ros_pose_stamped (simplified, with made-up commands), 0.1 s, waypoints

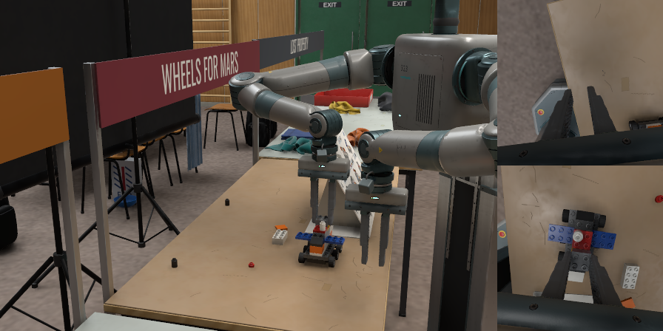R 386 -22 106, 0 0 -100, 77 -64 0, 30. L 393 240 102, 0 0 -100, 77 -63 0, 26. Base. Camera 1033 1216 623, -32 -91 -26, -94 34 -1
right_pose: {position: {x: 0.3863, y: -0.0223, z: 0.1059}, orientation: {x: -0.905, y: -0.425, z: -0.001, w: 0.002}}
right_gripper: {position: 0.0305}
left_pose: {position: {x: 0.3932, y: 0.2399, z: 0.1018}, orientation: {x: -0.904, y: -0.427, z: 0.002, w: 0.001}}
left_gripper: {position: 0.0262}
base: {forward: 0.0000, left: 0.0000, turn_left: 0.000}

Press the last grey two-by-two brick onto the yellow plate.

right_pose: {position: {x: 0.3833, y: -0.0208, z: 0.1032}, orientation: {x: -0.906, y: -0.423, z: 0.002, w: -0.001}}
right_gripper: {position: 0.0207}
left_pose: {position: {x: 0.3932, y: 0.2400, z: 0.1016}, orientation: {x: -0.904, y: -0.428, z: -0.001, w: 0.000}}
